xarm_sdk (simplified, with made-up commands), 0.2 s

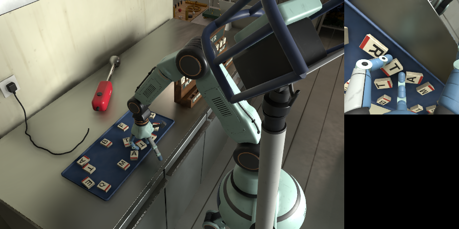R 422 -78 22, 0 0 -100, 3 100 0, 102, tips 0 -32 147, 98 57 127, -28 16 147. Base. Camera 42 705 971, 23 -71 -66, -96 -29 -1
arm.set_servo_cartesian([422.0, -78.2, 22.1, 179.8, 0.0, 178.4])
arm.set_gripper_position(610)
arm.move_thumb(0.0, -31.8, 147.2)
arm.move_index(97.6, 56.6, 126.5)
arm.move_middle(-28.0, 16.1, 146.7)
base.move(0.0, 0.0, 0.0)

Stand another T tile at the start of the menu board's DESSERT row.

arm.set_servo_cartesian([421.7, -78.4, 21.2, 179.8, 0.1, 178.4])
arm.move_index(97.4, 56.2, 126.0)
arm.move_middle(-28.4, 15.9, 146.9)
